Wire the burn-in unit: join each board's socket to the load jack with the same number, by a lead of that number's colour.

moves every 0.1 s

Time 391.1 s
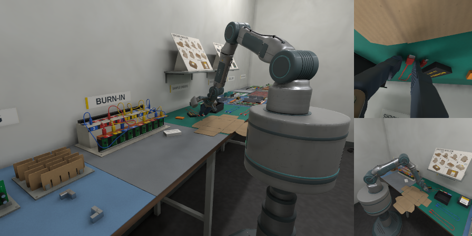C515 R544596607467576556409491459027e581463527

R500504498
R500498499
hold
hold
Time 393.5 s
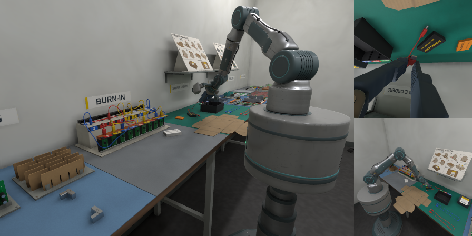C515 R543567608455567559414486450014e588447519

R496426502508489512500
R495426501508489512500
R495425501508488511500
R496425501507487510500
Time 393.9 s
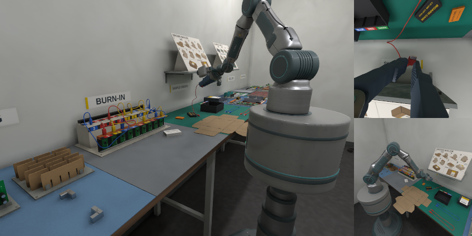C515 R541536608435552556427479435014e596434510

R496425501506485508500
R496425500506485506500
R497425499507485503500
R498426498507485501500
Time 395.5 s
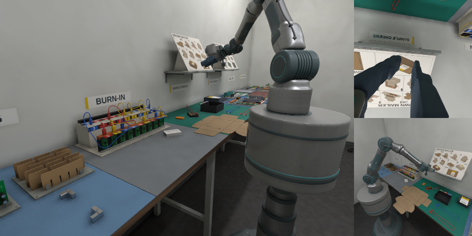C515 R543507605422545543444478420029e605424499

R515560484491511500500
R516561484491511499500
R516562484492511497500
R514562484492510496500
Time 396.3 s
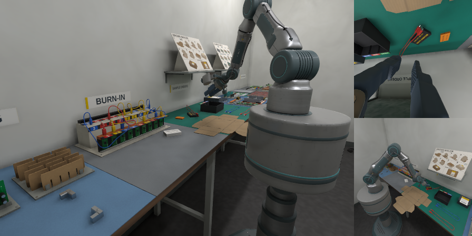C515 R550559597445563554419475447029e598436512

R477553508499508487500
R473549511499508487500
R475540511498506489500
R479531508498505491500
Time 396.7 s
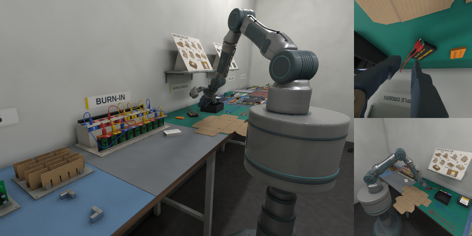C515 R539580602462573557411488456029e583449519

R486520506499503495500
R490512502499502497500
R496504501
hold
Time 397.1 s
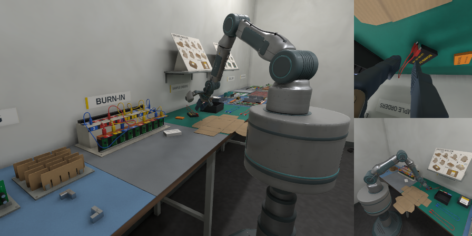C515 R536585603467575557410491458029e578455521

hold
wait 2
R496503495500497500500
R492508491499495499500
R493507492
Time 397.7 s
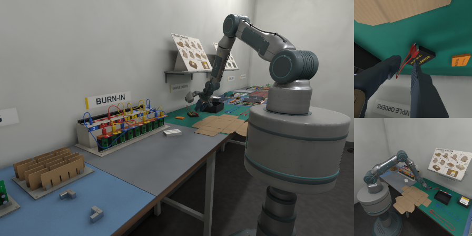C515 R534587602465576555411491455029e577456521

R498502496500499500500
hold
R501498499
R500499499
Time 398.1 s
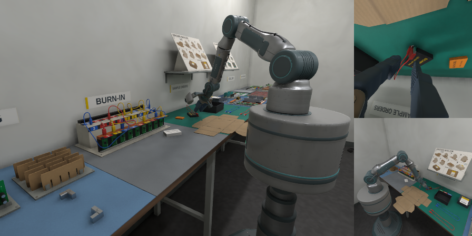C515 R534588601464576554412491454029e577457522

R500501499
R500503499499500500500
R500504499
R501504499
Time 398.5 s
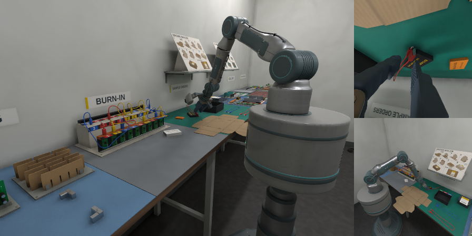C515 R533589601464577554412491454029e577458522

R501503498
R500503498
R500503498
R500503499
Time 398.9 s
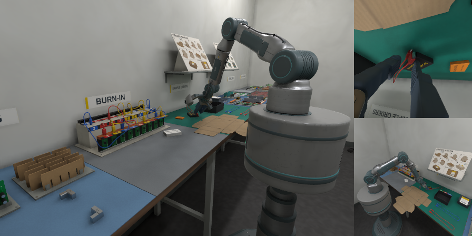C515 R533591601464576554412491454029e576460523

R500502499
R500501499
R500498499
hold
hold
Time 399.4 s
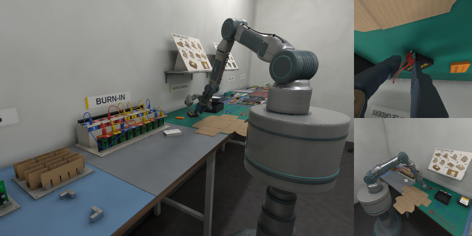C515 R533592601464576554412491454029e576460523

hold
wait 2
R502498499
R503498499500500500471
hold
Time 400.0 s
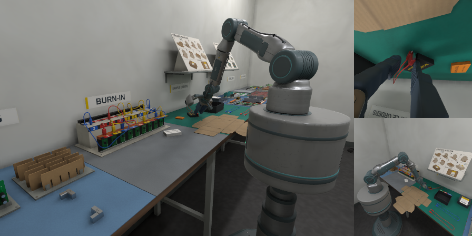C515 R534592602464577554412491454029e577460523

R501498499
hold
hold
hold
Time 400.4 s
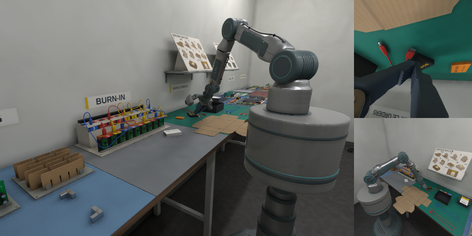C515 R534592602464577554412491454000e577460523

hold
hold
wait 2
R502497502
R503496506
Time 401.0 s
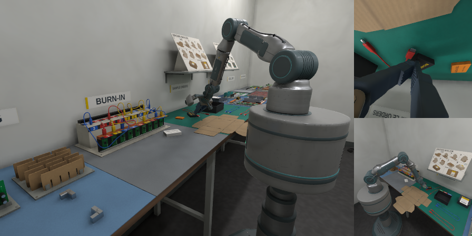C515 R534592602464577554412491454000e577460523

R506497512
R507499515
R505502511
R502503504
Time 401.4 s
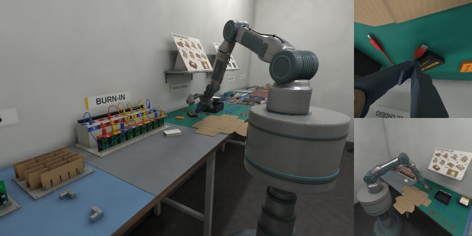C515 R536592608464577553412491454000e579462525

R500502499
hold
hold
hold
R500499498
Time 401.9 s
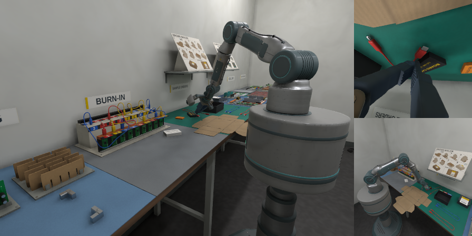C515 R536593608464577554412491454000e579463526

R500500498
R499501498
R497500498501501500500
R495498497
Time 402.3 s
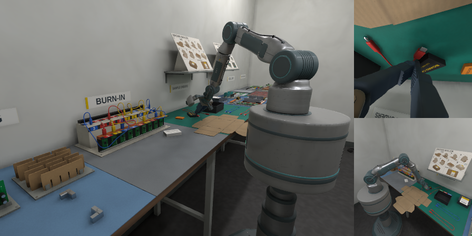C515 R536594607465576554411491455000e578463526

R494498497
R494498498
R494499497
R494498497
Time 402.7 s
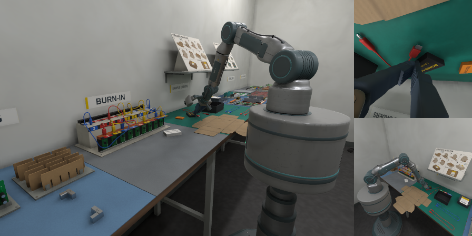C515 R533593607465576554411491455000e577464525

R495498497
R495498498
R495499499
R494500499
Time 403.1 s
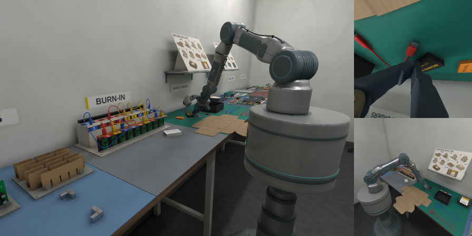C515 R531593607465576554411491455000e575464525

R494500499
R494500498
R495500498
R495500499
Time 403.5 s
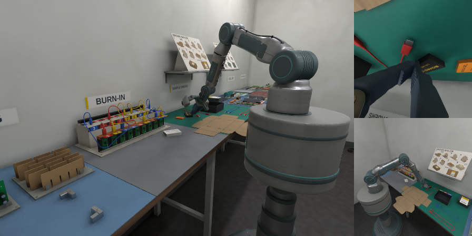C515 R528594606465576554411491455000e574465525

R495499500
R494500499
R494500500
R495500500
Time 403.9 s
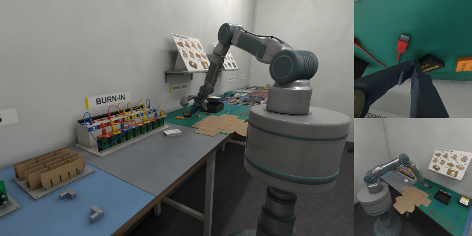C515 R526594607465576555411491455000e572466524

R495500500
R495500500
R494500500
R494500500
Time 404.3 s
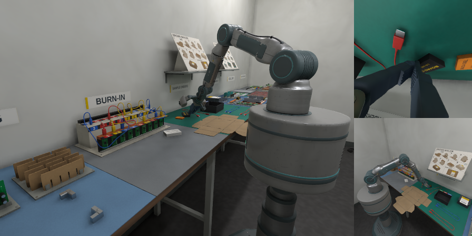C515 R523594608465576554411491455000e571466524

R495500500
R496500500
hold
hold
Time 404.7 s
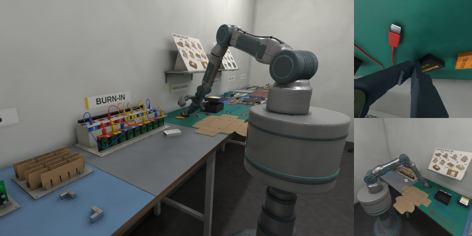C515 R522594608465576554411491455000e570467524

hold
R502498498500499500520
R504495497500499500523
R509491494
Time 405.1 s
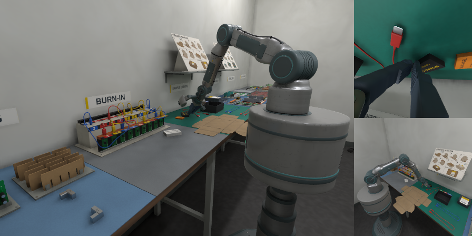C515 R523593608464576554412491454014e571466524

R514487491500499500524
R520488487
R524492486501499500500
R522498488501499500500
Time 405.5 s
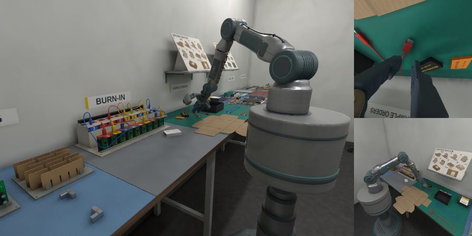C515 R531590603463576554412491453028e575460523

R516502491500499500500
R509505494
R504505497499500499503
hold
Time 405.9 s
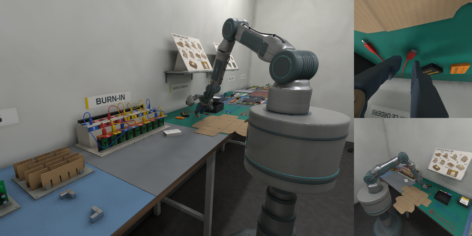C515 R535592601464576553413492452029e578460524

R500499499500500500500
hold
hold
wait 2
R500500498500499500500
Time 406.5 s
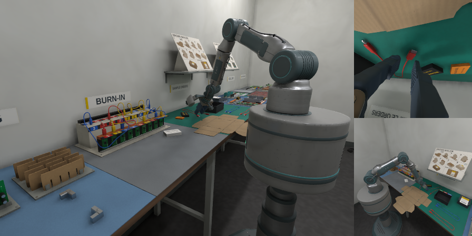C515 R535592601463576553413491452031e578460524

R500502498500498500500
R500504498
R500504498
R500504498
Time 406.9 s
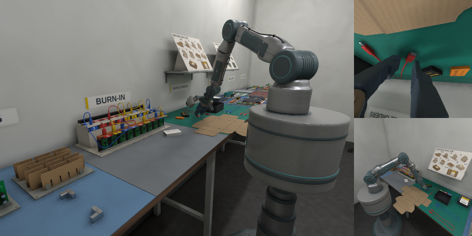C515 R535594601462576552413491451031e578461525

R500504499
R500505499
R500505499
R500504499
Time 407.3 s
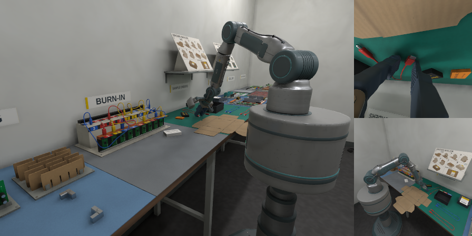C515 R535596601462576553413491451031e577463525

R500499499
hold
hold
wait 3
R502499499
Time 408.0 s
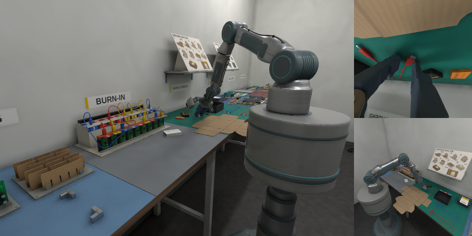C515 R535596601462576552413491451031e577463525

R503499500500500500469
hold
hold
hold
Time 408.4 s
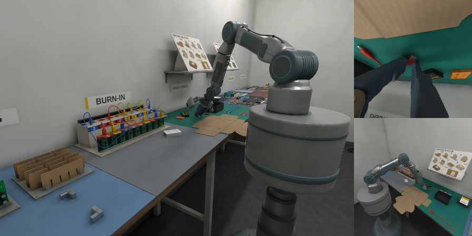C515 R535596601462576552413491451015e578463525

hold
hold
hold
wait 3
R500494499
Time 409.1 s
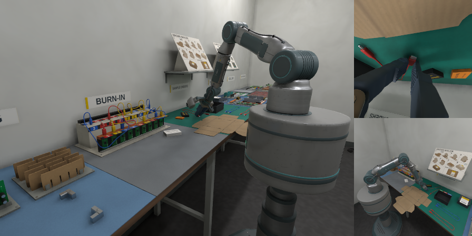C515 R535596601463576552413491451013e578463525

R500488499
R500481499
R501479498
R500485499
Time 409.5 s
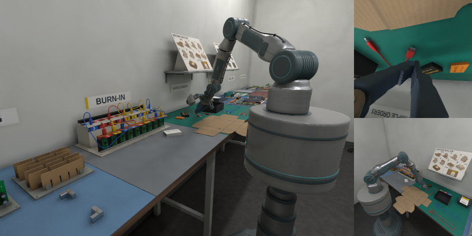C515 R535590601462576552413491451000e579458523

hold
hold
R503496497500500501520
R506492495499500503500
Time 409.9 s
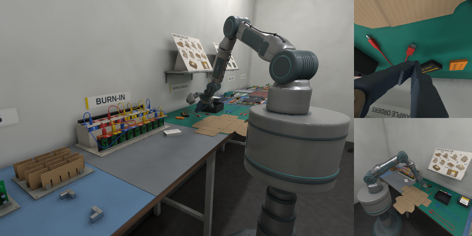C515 R536588601462576552413491451000e579457523

R510487492497499506500
R512484489495498508500
R514482487494495508500
R513483486493490506500
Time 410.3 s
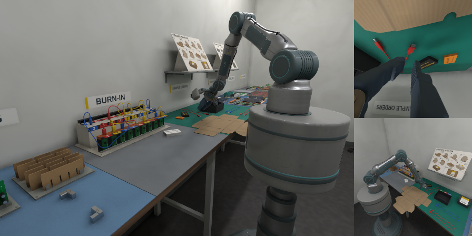C515 R540582598453575546417479449020e586452522

R510488489494484502500
R506494492496479497500
R502499495499474492503
R500502497501470488500
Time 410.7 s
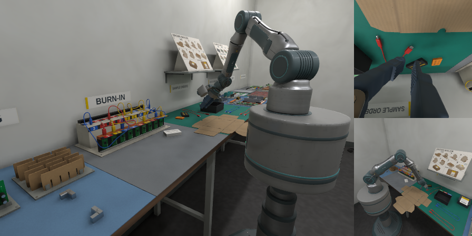C515 R543580594445579526434478428020e593451523

R500504498502469485500
R501504498503469481500
R502504498504469477500
R503503499505469474500
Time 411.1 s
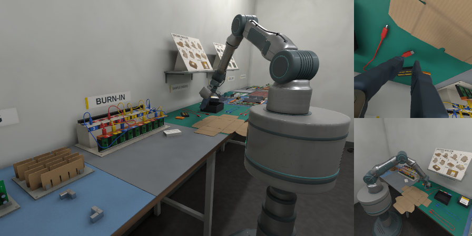C515 R543582594460591508469494405023e588455525

R503503500506470471500
R504503501507471469503
R504503502509472467500
R504502503511472466500
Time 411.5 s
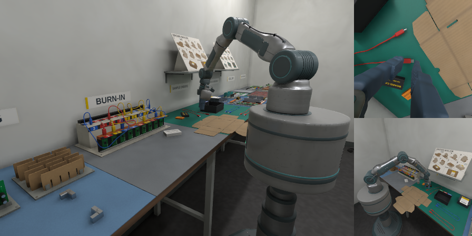C515 R545584595499600508512508401026e576459522

R504501503513472465500
R503500504514472465500
R502499504515472466500
R501499505516471468500
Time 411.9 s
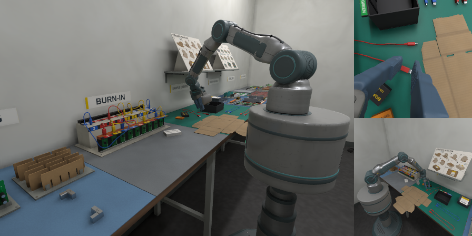C515 R546585598538586535555510417026e561464517

R500498505517470470503
R499499504516469473500
R497499503515468477500
R497500503514467481500
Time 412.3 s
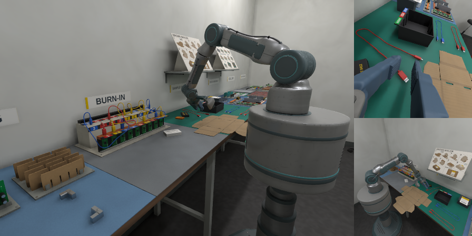C515 R546584601542557571587499450029e553468514

R495501503512467486500
R494502502509468491500
R493504502507471496500
R494507501505475499500
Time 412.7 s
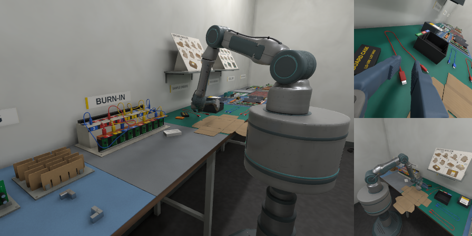C515 R543585602511541591599490493029e556470517

R495509501502481501500
R497510500501487501500
R499508500500493501500
R499506500500497501500
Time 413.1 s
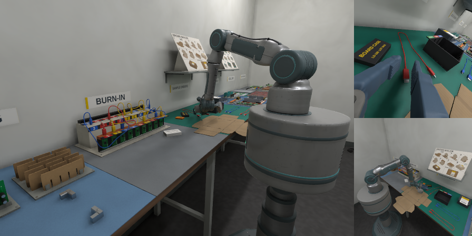C515 R542590603492539592599491513029e561473522

R500502500
hold
hold
R501499499
R501501499500499500500
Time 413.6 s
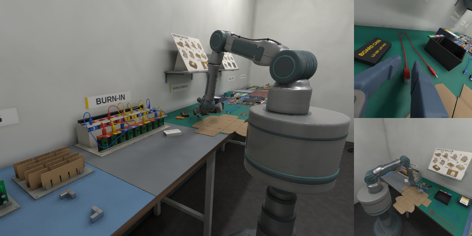C515 R542591603491539592599491513029e562474523

R502503499500498500500
R502503499
R502503499
R501504499
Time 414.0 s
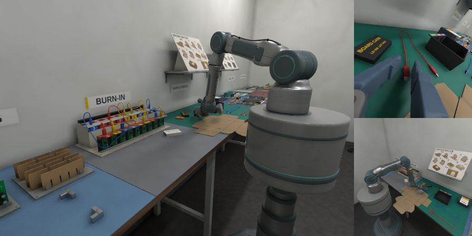C515 R542593604489539591598491515029e563476524

R500504499
R500504499
R500504499
R500498499500500500503
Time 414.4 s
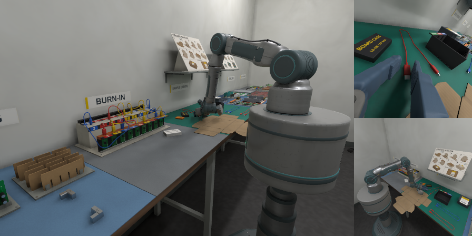C515 R542594604489539592599492515028e562478524

R501498499500500499503
hold
hold
hold
hold
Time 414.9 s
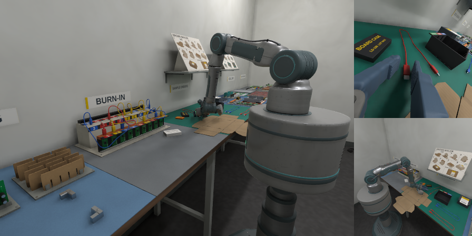C515 R542594604489539592598491515031e562477524

R499499498
R497499498500500500469
hold
hold
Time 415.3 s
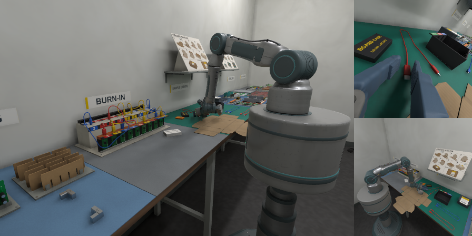C515 R542594603489539591598491515023e562477524

hold
hold
hold
hold
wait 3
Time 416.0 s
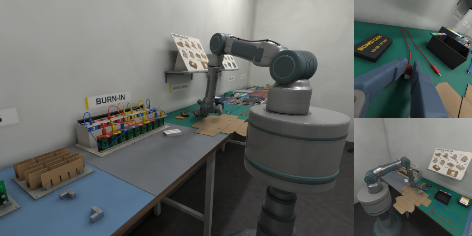C515 R542594603489539591598491515015e562477524

R500495499
R501491499
R502485499500502501500
R504479499500504502500
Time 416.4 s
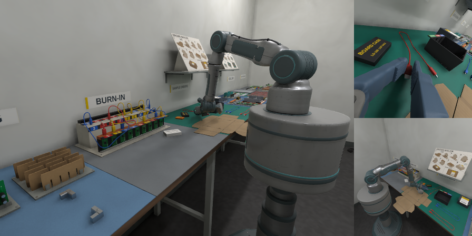C515 R542590604490539592599492514015e562475523

R506471499501510506500
R510467498501515509500
R514465498502521514500
R518464498503527518500
